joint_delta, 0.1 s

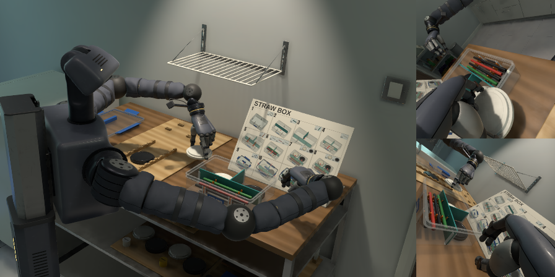R joints 71 37 -52 47 126 -82 -79, 657 -227 916, 9 49 -87, 14 86 50, 26, tips 15 26 124, 24 67 125, 6 67 125, -10 40 66, -22 39 59. L joints 91 49 -88 93 118 -67 -49, 525 153 906, 0 0 -100, -2 100 0, 66, tips 15 8 124, 15 -103 125, 7 -43 72, -10 -41 65, -21 -39 58. Torso joints 580. Base. Camera -247 -1222 1705, 46 78 -43, 87 -48 6

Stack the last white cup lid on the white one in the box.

R498500500499500500498501t500500500i501501500m500500500r500500500l500500500 L500418496442488517520486t500496501i500504501m500500500r500500500l499500500 T501 B500500500
